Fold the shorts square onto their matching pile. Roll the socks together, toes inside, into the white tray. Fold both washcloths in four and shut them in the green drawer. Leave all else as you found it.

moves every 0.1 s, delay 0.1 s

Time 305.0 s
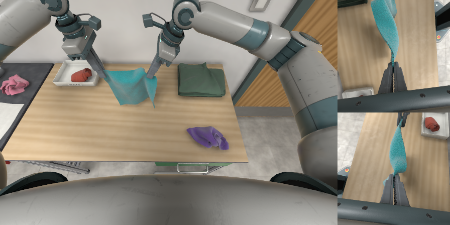C560 R483601354453588500501500600005e595563337 L436601355509600500499500400004e364560308 E500560

hold
hold
hold
hold
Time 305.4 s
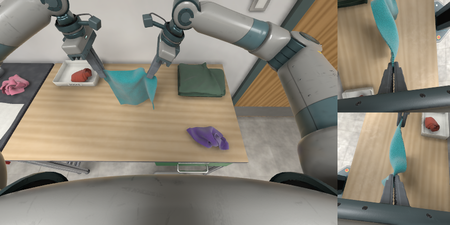C560 R483601354453588500501500600005e595563337 L436601355509600500499500400004e364561308 E500560

hold
hold
hold
hold
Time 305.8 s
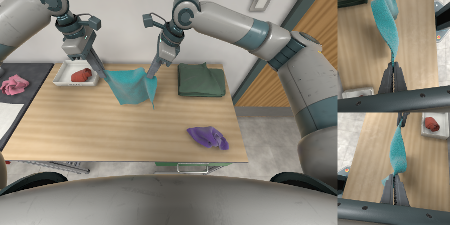C560 R483601354453588500501500600005e595563337 L436601355509600500499500400004e364561308 E500560

hold
hold
hold
R501499499500500502500
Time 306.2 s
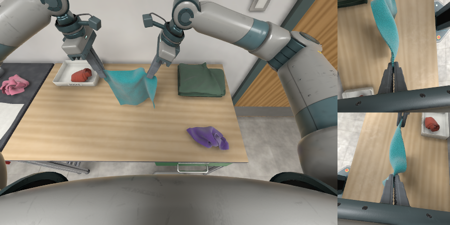C560 R483601354453588500501500600005e595563337 L436601355509600500499500400004e364561308 E500560

R501499499500500503500 L500499499e500494501
R502499499500500505500 L499498499e497490499
R502499498501500507500 L497498499e495489497
R502499498501499509500 L496497499
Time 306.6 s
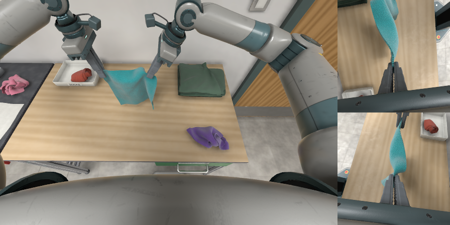C560 R483601354448585501502500600005e597565336 L435601355509600500499500400004e363558308 E500560

R502499498500499510500 L496498499
R502499499500499510500 L497498499
R502500499500500509500 L497498499
R501499499500500508500 L498498499
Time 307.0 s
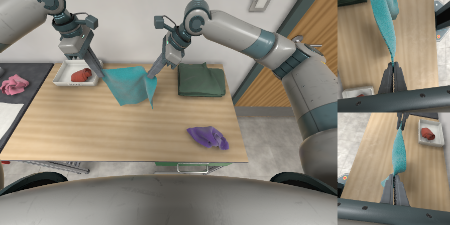C560 R483601354440580501501500600005e603571332 L434600355509600500499500400004e362557307 E500560

R501499499500500506500 L498498498
hold
hold
L501499499
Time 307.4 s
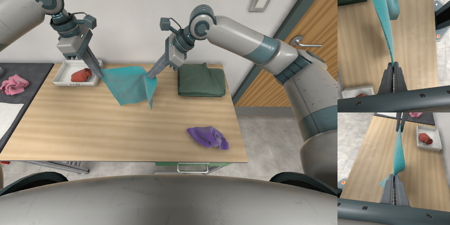C560 R483601354436577501501500600005e605573331 L433600355509600500499500400004e362557306 E500560

hold
hold
hold
hold
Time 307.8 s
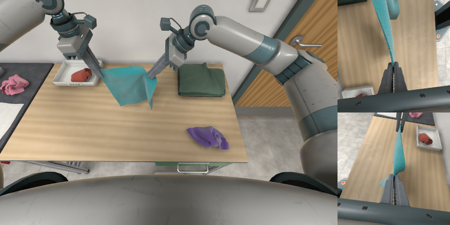C560 R483601354436577501501500600005e605573331 L433600355509600500499500400004e362557306 E500560

hold
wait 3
R500499498 L501497499500500501500
R499500498500500501500 L501495499500500503500e504491506
R498502498 L502492499500500506500e508485511
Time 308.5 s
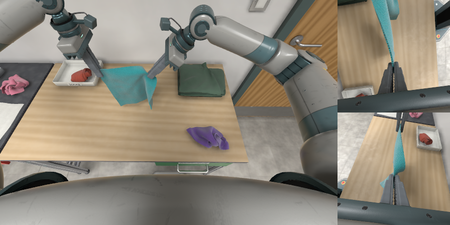C560 R483601354436577501501500600005e605573331 L433600355508600500499500400004e362556307 E500560

R497504499500500502500 L502489499500500509500e510480514
R496505499500500503500 L503485499501500512500e514475518
R495506499 L502482499501500514500e518469521
R494506498500500503500e497506499 L502479499500500516500e522465523
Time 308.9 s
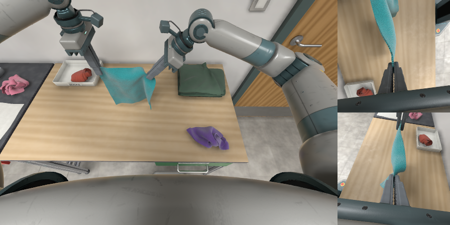C560 R481603354434575501501500600005e604576330 L434596355495600500499500400004e366547312 E500560

R494506498501500503500e498509498 L502478498500500517500e525463525
R494507499501500503500e498510497 L503478498500500518500e528461523
R494507499501499504500 L503478499500500518500e530461522
R494506499 L503478499500500517500e530460519
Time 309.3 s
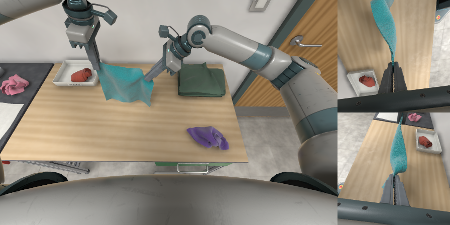C560 R479606354431573501501500600005e604579329 L434589355475597500499500400004e374534319 E500560

R495505498500500503500 L502479499500500516500e529462516
R496503499 L502482498500500515500e526467513
R498502499500500501514 L501484498501500513500e524474511
L501488498500500510500e519479508
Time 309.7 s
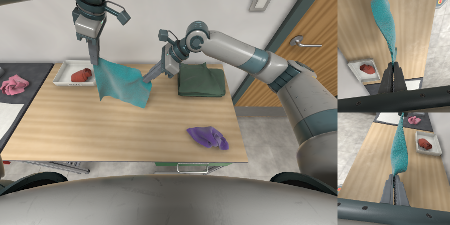C560 R477607354430571501501500600008e603581329 L434583355458591501499500400004e383523324 E500560

R501500498500500500533 L501491499500500506500e515483505
R502500498
R503499499500500500507
R506498499
